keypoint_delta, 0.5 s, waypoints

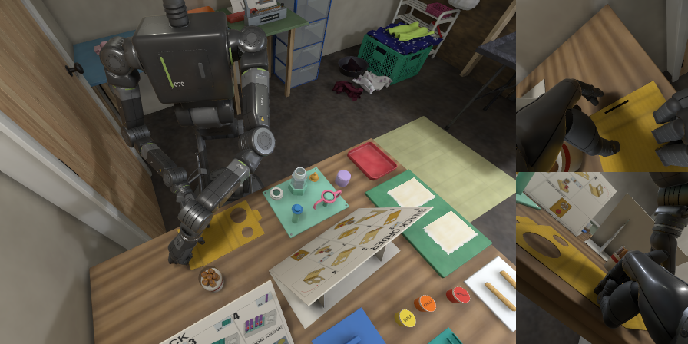R -226 820 346, 30 81 -51, 50 -58 -64, 0, tips 21 44 80, 17 47 124, 6 43 75, -10 40 67, -22 38 60. L -261 786 243, 14 99 9, 83 -16 53, 78, tips 15 -3 125, 23 -102 126, 6 -91 125, -10 -40 66, -21 -39 60. Base. Camera 830, -3 81 58, 100 4 0

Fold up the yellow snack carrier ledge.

R498507499497501500497501500t500500500i500500499m500500501r500500500l500500500 L495508497489503494506497503t500495500i500498500m500510500r500500499l500500500 B500500500
